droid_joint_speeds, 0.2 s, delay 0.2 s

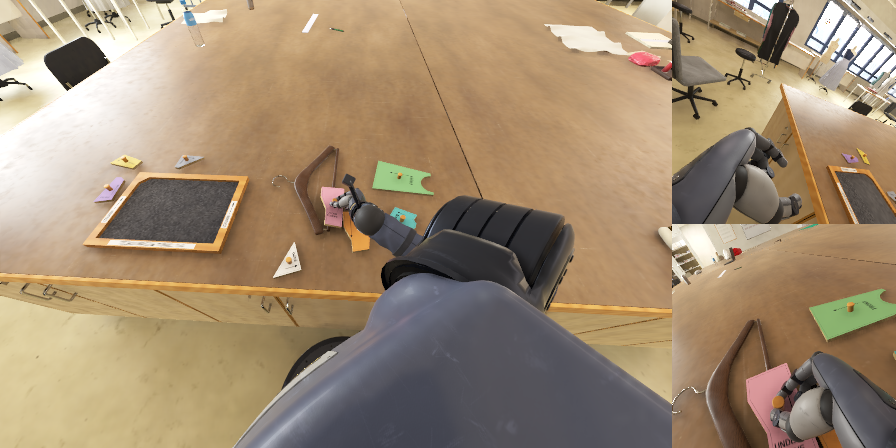R joints -25 28 5 128 -10 -62 120, 441 -374 42, 75 24 -62, 18 -97 -16, 3, tips 15 33 124, 16 57 125, 6 44 72, -10 40 65, -21 39 58. L joints 0 27 44 127 54 -80 62, 469 424 247, 63 -62 -47, -66 -74 11, 23, tips 15 -20 124, 15 -73 125, 6 -44 74, -10 -40 66, -22 -39 60. Torso joints 675. Base. Camera 102 -50 595, 41 -39 -82, -69 -72 0

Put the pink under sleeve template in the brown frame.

[0.86, -0.15, -0.61, -0.17, -0.28, -0.67, -0.13, 1.00, 0.000, 0.000, 0.000, 0.000, 0.000, 0.000, 0.000, 0.000, -0.006, 0.000, 0.000, -0.005, -0.001, 0.003, -0.006, -0.01, -0.01, 0.01, 0.00, 0.01, 0.01, -0.02, 0.76, 0.000, 0.000, 0.000, 0.000, 0.000, 0.000, 0.000, 0.000, 0.000, 0.000, 0.000, 0.000, 0.000, 0.000, 0.000, 0.005, 0.000, 0.000, 0.00]
